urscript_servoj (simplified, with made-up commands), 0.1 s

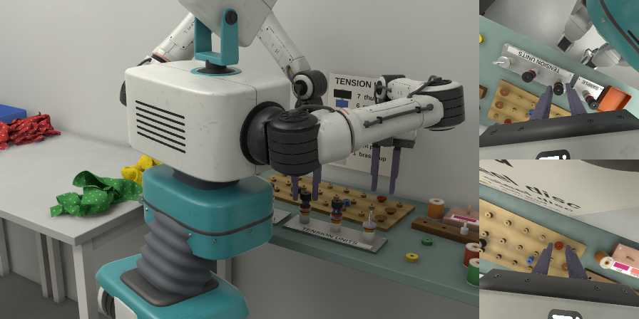R joints 98 20 -101 76 -81 84 -152, 533 -95 51, 0 0 -100, 45 -89 0, 33. L joints 141 -8 -123 111 -40 47 131, 294 -47 79, 1 0 -100, -75 67 -1, 34. Torso joints 317. Base. Camera -616 -873 585, 62 72 -33, 76 -65 0
right: servoj([1.7077, 0.3518, -1.7589, 1.3334, -1.4130, 1.4610, -2.6508])
right: rq_move(189)
left: servoj([2.4650, -0.1452, -2.1431, 1.9393, -0.6966, 0.8166, 2.2803])
left: rq_move(187)
set_torso([0.317])
set_base([0.000, 0.000, 0.0000])

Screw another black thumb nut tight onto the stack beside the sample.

right: servoj([1.7083, 0.3528, -1.7587, 1.3355, -1.4132, 1.4606, -2.6496])
left: servoj([2.4653, -0.1463, -2.1414, 1.9391, -0.6966, 0.8177, 2.2798])
left: rq_move(226)
